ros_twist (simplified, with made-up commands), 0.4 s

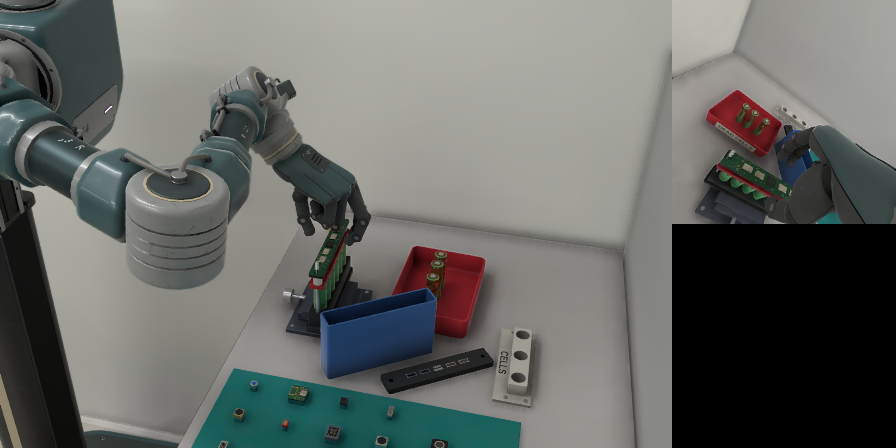R 446 16 950, 3 2 -100, 100 -8 2, 46, tips 15 17 124, 24 78 126, 7 77 125, -10 41 60, -22 40 55. Base. Camera 655 -917 1568, -18 83 -54, 98 21 0

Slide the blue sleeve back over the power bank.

twist: {linear: {x: 0.051, y: -0.046, z: 0.021}, angular: {x: 0.00, y: 0.02, z: -0.50}}
gripper: {position: 0.048}
thumb: {thumb_x: 0.000, thumb_y: 0.000, thumb_z: 0.000}
index: {index_x: 0.000, index_y: 0.000, index_z: 0.000}
middle: {middle_x: 0.000, middle_y: 0.000, middle_z: 0.000}
ring: {ring_x: 0.000, ring_y: -0.003, ring_z: 0.012}
little: {little_x: 0.000, little_y: -0.001, little_z: 0.010}
cmd_vel: {linear: {x: 0.000, y: 0.000}, angular: {z: 0.000}}
